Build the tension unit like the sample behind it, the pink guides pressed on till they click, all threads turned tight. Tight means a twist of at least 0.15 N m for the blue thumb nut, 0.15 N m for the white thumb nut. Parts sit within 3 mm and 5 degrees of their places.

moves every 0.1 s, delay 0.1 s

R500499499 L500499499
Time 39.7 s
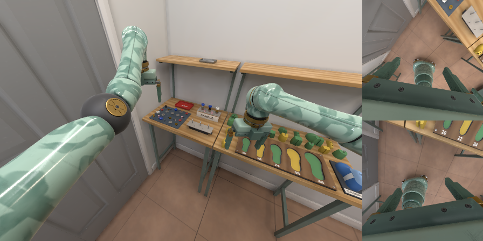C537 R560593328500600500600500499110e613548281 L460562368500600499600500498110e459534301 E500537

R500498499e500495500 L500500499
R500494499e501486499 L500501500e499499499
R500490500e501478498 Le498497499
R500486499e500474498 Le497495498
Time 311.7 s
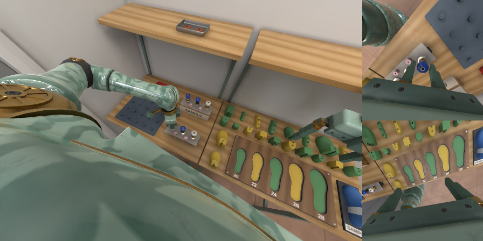C560 R599584276500600500584500446110e628528210 L487637326503600500487500599035e416561331 E532559

L497469499
L493462498500500500500
L486459497
L478460496
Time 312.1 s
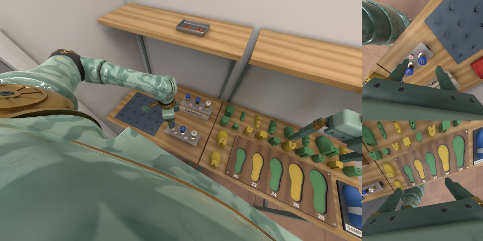C560 R599584276500600500584500446110e627528210 L485623325503600501487500599070e413555331 E532559

L475467495
L476474495
L482482496
L488488497
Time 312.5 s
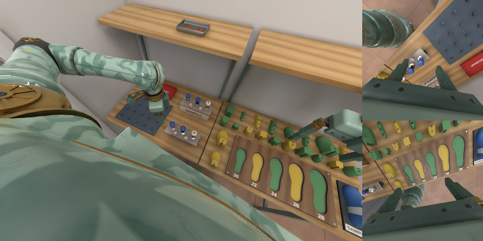C560 R600584277500600500584500446110e628528210 L475610323503600501487500599070e401545327 E532559

L494494499
hold
hold
hold
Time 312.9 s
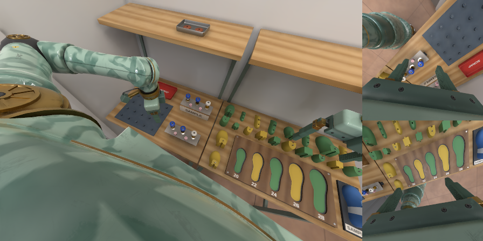C560 R599584276500600500584500446110e628528210 L473608323503600501487500599070e400543326 E532559

hold
hold
hold
hold
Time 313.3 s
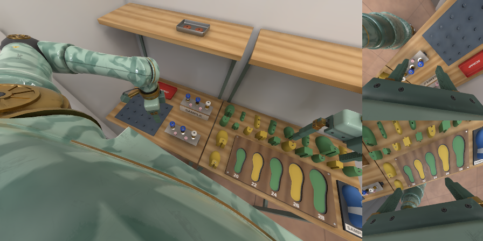C560 R599584276500600500584500446110e628528210 L473608323503600501487500599070e400543326 E532559

hold
hold
hold
hold
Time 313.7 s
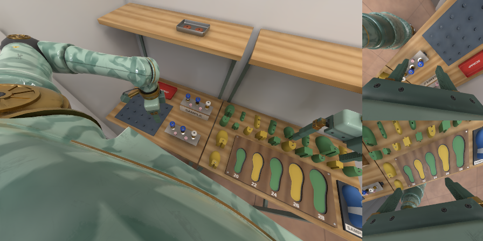C560 R599584276500600500584500446110e628528210 L473608323503600501487500599070e400543326 E532559

done
